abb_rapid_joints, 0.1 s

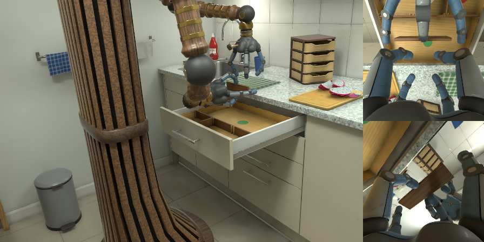R joints -89 -19 23 83 -94 -67 117, 541 -31 985, 100 0 0, 0 0 100, 40, tips 0 -31 163, 116 0 177, 0 29 163, -116 0 176. L joints 23 61 -99 92 60 -83 29, 605 -31 1050, 0 0 -100, -70 71 -1, 80, tips 0 50 179, 50 0 179, 0 -50 179, -50 0 178. Torso joints 654. Base. Camera -485 -1205 1413, 47 81 -35, 85 -53 -8
T_ROB_R: MoveAbsJ [-89.2,-19.1,22.8,82.9,-93.5,-66.7,117.1], vmax, fine, tool0;
T_ROB_R: g_MoveTo 39.9;
T_ROB_R: Set_thumb [0.0,-30.6,162.7];
T_ROB_R: Set_index [115.7,-0.1,176.7];
T_ROB_R: Set_middle [-0.1,28.9,162.7];
T_ROB_R: Set_ring [-115.8,-0.2,176.4];
T_ROB_L: MoveAbsJ [22.6,60.6,-99.5,92.2,59.7,-82.5,28.8], vmax, fine, tool0;
T_ROB_L: g_MoveTo 79.8;
T_ROB_L: Set_thumb [0.0,49.7,179.1];
T_ROB_L: Set_index [50.0,0.3,178.8];
T_ROB_L: Set_middle [-0.4,-49.6,179.0];
T_ROB_L: Set_ring [-50.0,-0.1,178.4];
Set_torso [654.0];
Set_base [0.0,0.0,0.0];

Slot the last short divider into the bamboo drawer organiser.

T_ROB_R: g_MoveTo 25.3;
T_ROB_R: Set_thumb [0.0,-26.5,160.0];
T_ROB_R: Set_index [116.2,-0.1,176.3];
T_ROB_R: Set_middle [-0.1,22.5,159.3];
T_ROB_L: MoveAbsJ [23.0,60.0,-100.1,93.3,58.8,-82.9,30.1], vmax, fine, tool0;
T_ROB_L: g_MoveTo 80.0;
T_ROB_L: Set_thumb [0.0,49.8,179.1];
T_ROB_L: Set_index [50.1,0.3,178.7];
T_ROB_L: Set_middle [-0.4,-49.0,178.9];
T_ROB_L: Set_ring [-50.1,-0.1,178.4];
